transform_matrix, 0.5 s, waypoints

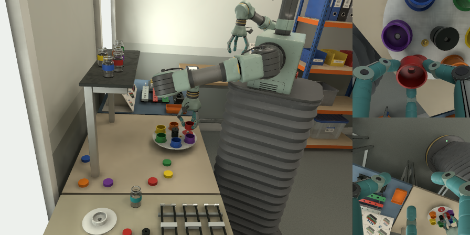R 294 -429 1221, 0 0 -100, -40 92 0, 73, tips 0 -44 146, 39 22 146, -38 22 146. L 350 95 926, -2 0 -100, 87 50 -1, 42, tips 0 29 146, 24 -14 146, -26 -15 146. Base. Camera -57 1203 1539, 36 -82 -44, -90 -43 7
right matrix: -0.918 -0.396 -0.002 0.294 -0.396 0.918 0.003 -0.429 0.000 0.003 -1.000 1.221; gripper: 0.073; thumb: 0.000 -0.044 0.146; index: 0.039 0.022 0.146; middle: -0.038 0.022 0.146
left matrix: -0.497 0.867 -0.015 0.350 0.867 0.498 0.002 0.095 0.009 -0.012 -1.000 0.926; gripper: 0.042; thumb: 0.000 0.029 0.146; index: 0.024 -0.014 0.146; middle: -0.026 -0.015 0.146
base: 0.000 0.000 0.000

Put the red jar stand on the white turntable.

right matrix: -0.918 -0.396 -0.001 0.294 -0.396 0.918 0.003 -0.429 0.000 0.004 -1.000 1.222; thumb: 0.000 -0.045 0.146; index: 0.040 0.023 0.146
left matrix: -0.496 0.868 -0.001 0.362 0.868 0.496 -0.003 0.072 -0.002 -0.002 -1.000 0.911; gripper: 0.027; thumb: 0.000 0.007 0.137; index: -0.001 0.001 0.132; middle: 0.000 0.002 0.132
base: 0.000 0.000 -0.001
